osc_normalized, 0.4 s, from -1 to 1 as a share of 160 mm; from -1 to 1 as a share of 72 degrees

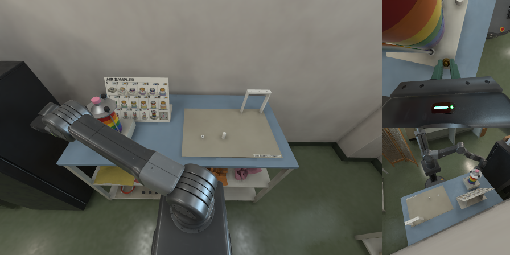R 443 587 856, 9 -33 -94, -97 -26 0, 17. Base. Head 1 49. Camera -91 5 1571, 65 1 -76, 2 -100 0

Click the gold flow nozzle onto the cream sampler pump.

[-0.003, -0.002, 0.003, -0.003, 0.002, 0.000, 0.43, 0.000, 0.000, 0.000, 0.000, 0.000]
